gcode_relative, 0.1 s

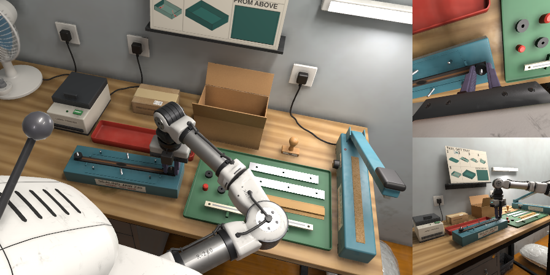R 672 11 77, -1 0 -100, 4 -100 0, 23. Base. Camera 58 -219 945, 66 14 -74, 26 -97 5

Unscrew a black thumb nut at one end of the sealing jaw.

G91 G1 X0.0 Y0.0 Z0.0 A0.0 B0.1 C11.5 S14.0
